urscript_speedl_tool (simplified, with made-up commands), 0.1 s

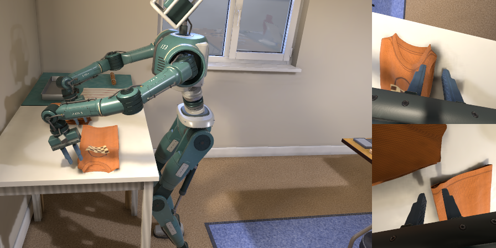R -470 698 1597, 33 94 7, 92 -34 19, 32. L -388 701 1217, 35 93 8, -92 36 -17, 32. Base. Camera 1526, 3 39 92, 100 -8 0

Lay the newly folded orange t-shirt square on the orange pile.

right: speedl(in_tool([0.003, -0.001, -0.069, 0.23, -0.01, -0.01]), a=5)
right: rq_move(174)
left: speedl(in_tool([-0.001, -0.001, -0.062, -0.34, -0.04, 0.02]), a=5)
left: rq_move(175)
set_base([0.000, 0.000, 0.00])
